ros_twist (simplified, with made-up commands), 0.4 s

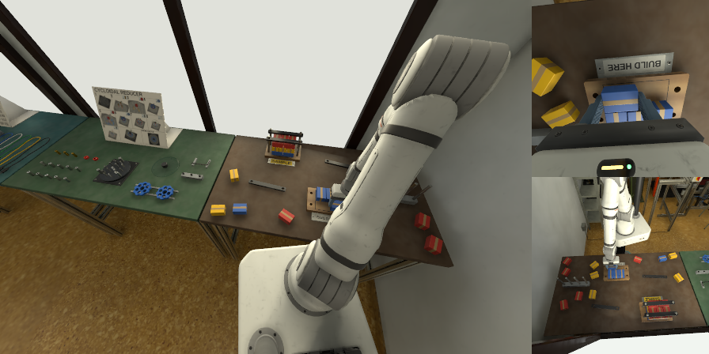R 343 -207 49, 0 0 -100, 26 96 0, 59. Base. Camera -2 144 741, 61 -5 -79, -9 -100 0

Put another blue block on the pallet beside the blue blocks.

twist: {linear: {x: 0.000, y: 0.000, z: -0.008}, angular: {x: 0.00, y: 0.00, z: 0.00}}
gripper: {position: 0.074}
cmd_vel: {linear: {x: 0.000, y: 0.000}, angular: {z: 0.000}}
